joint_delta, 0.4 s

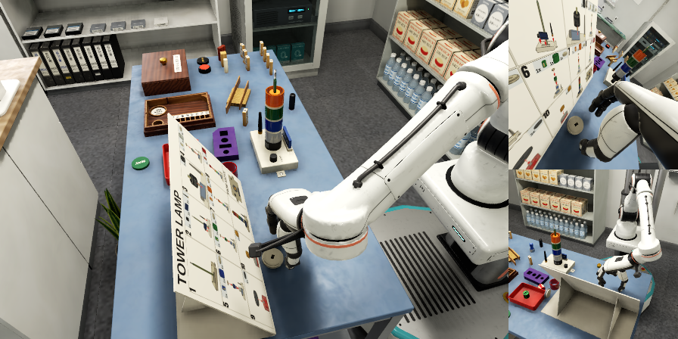R joints -20 33 83 -65 99 93, 653 77 61, 1 -1 -100, -3 -100 1, 68, tips 21 22 176, 33 112 178, 9 111 178, -14 57 94, -30 55 85. Torso joints 355. Base. Camera 806 457 710, -16 -68 -71, -97 25 -2

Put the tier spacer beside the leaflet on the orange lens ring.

R500501498499504497509t500484502i495518502m499475484r501500500l500500500 B500500500
